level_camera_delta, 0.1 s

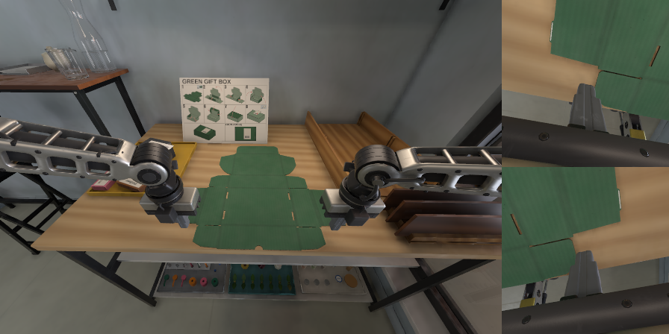R 220 398 237, 0 100 5, 100 0 -2, 0. L -176 398 244, 0 100 5, 100 0 -3, 0. Base. Head 0 40. Camera 450, 0 64 76, 100 0 0

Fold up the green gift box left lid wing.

R500502500500500500501 L500502500 B500500500 E501500
